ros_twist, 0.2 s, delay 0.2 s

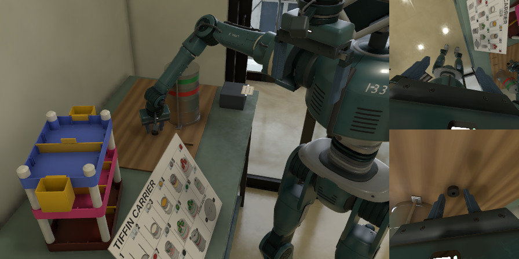R 222 -682 38, -15 -33 -93, 92 -39 -1, 44. L 352 16 586, 0 0 -100, 0 -100 0, 110. Base. Camera 889 318 916, -53 -60 -60, -74 67 -1

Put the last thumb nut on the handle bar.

right_twist: {linear: {x: 0.000, y: 0.000, z: 0.000}, angular: {x: 0.00, y: 0.00, z: 0.00}}
right_gripper: {position: 0.044}
left_twist: {linear: {x: 0.000, y: 0.000, z: 0.000}, angular: {x: 0.00, y: 0.00, z: 0.00}}
left_gripper: {position: 0.110}
cmd_vel: {linear: {x: 0.000, y: 0.000}, angular: {z: 0.00}}
